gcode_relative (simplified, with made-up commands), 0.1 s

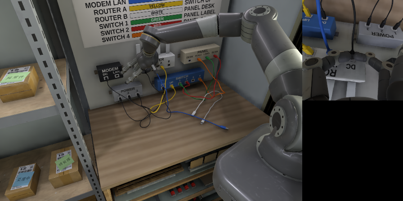R 806 -47 225, 51 -14 -85, 17 98 -6, 5, tips 0 -16 157, 30 118 163, 0 12 160, -30 126 155. Base. Camera 2 438 711, 68 -44 -59, -56 -82 -4

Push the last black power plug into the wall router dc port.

G91 G1 X1.5 Y-0.4 Z-0.2 A0.1 B-0.2 C0.1 S0.0
